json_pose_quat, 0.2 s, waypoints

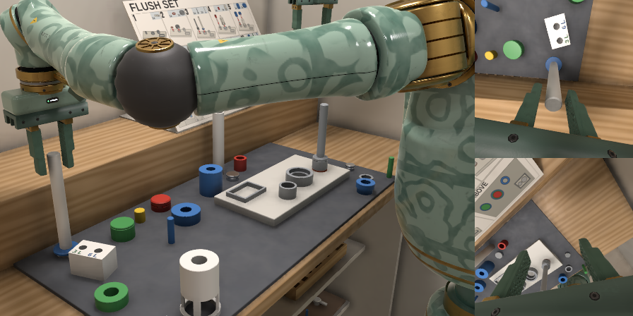R 561 -145 299, 0 0 -100, -28 -96 0, 68. L 473 547 175, 0 0 -100, -5 100 0, 34. Base. Camera -264 810 483, 70 -61 -38, -66 -75 1
{"right": {"position": [0.561, -0.145, 0.299], "rotation": [0.000, 0.990, -0.139, 0.001], "gripper": 0.068}, "left": {"position": [0.473, 0.547, 0.175], "rotation": [0.001, -0.026, 1.000, 0.000], "gripper": 0.034}, "base": [0.000, 0.000, 0.000]}

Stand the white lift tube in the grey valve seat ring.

{"right": {"position": [0.561, -0.146, 0.299]}, "left": {"position": [0.474, 0.547, 0.163], "rotation": [-0.002, -0.028, 1.000, 0.003]}}
